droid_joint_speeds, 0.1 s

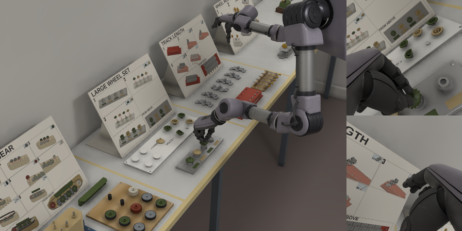R joints 41 -13 46 -32 -33 25, 760 -148 239, 34 -5 -94, 94 -6 34, 96, tips 15 -12 123, 26 105 124, 5 106 125, -16 106 122, -40 102 103. L joints -27 12 105 -10 -42 32, 327 364 62, 4 2 -100, -95 -32 -4, 0, tips 15 -39 125, 21 -55 126, 5 -51 124, -12 -42 58, -27 -39 53. Torso joints 619. Base. Camera -899 1566 1274, 64 -54 -54, -64 -77 1

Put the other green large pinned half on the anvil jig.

[0.00, 0.00, 0.00, 0.00, 0.00, 0.00, 0.00, 0.000, 0.000, 0.000, 0.000, 0.000, 0.000, 0.000, 0.000, 0.000, 0.000, 0.000, 0.000, 0.000, 0.000, 0.000, 0.00, 0.00, 0.00, 0.00, 0.00, 0.00, 1.00, 0.000, 0.000, 0.000, 0.000, 0.000, 0.000, 0.000, 0.000, 0.000, 0.000, 0.000, 0.000, 0.000, 0.000, 0.000, 0.000, 0.000, 0.000, 0.00]
